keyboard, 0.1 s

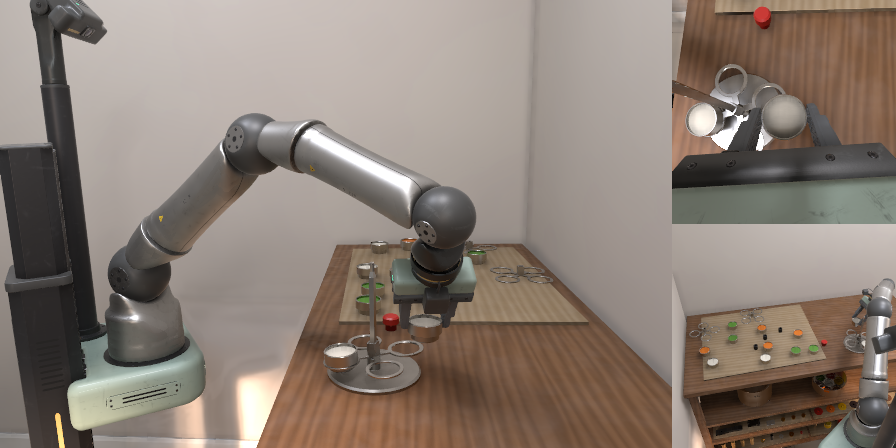R 128 308 791, -1 82 58, 100 0 2, 52. Base. Camera 406, -1 19 98, 100 3 0

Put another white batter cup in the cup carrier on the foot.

> a19 s8 x9
